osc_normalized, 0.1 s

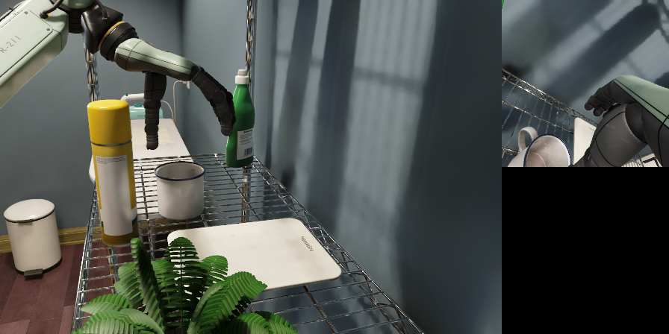R 357 -700 149, -21 -16 -96, -35 -91 23, 110, tips 20 -8 149, 27 120 150, 5 121 150, -16 121 145. Camera -269 -542 329, 86 -38 -35, -39 -92 3

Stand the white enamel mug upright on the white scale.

[0.047, 0.020, -0.034, 0.092, 0.023, 0.053, -0.90, 0.000, 0.000, 0.000, 0.000, 0.000, 0.000, 0.000, 0.000, 0.000, 0.000, 0.000, 0.000]
